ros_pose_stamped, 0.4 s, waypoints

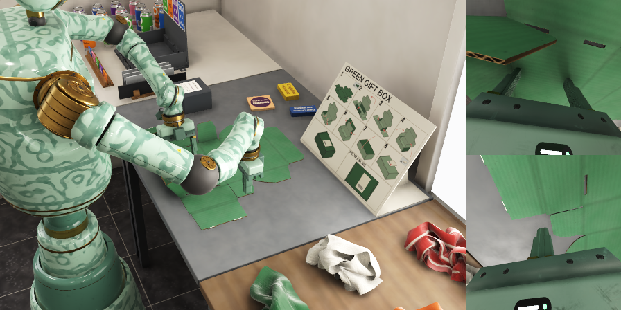R 498 -170 865, 1 1 -100, 2 100 1, 0. L 387 84 837, 0 -28 -96, 100 -1 0, 86. Base. Camera -76 -1302 1903, 34 73 -59, 90 -43 -1
right_pose: {position: {x: 0.4975, y: -0.1699, z: 0.8654}, orientation: {x: 0.008, y: 1.000, z: 0.007, w: 0.005}}
right_gripper: {position: 0.0000}
left_pose: {position: {x: 0.3870, y: 0.0838, z: 0.8369}, orientation: {x: 0.705, y: 0.695, z: -0.101, w: 0.099}}
left_gripper: {position: 0.0855}
base: {forward: 0.0000, left: 0.0000, turn_left: 0.000}

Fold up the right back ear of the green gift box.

right_pose: {position: {x: 0.5001, y: -0.1678, z: 0.8460}, orientation: {x: 0.008, y: 1.000, z: 0.007, w: 0.004}}
left_pose: {position: {x: 0.3876, y: 0.0847, z: 0.8268}, orientation: {x: 0.706, y: 0.694, z: -0.102, w: 0.096}}
left_gripper: {position: 0.0856}
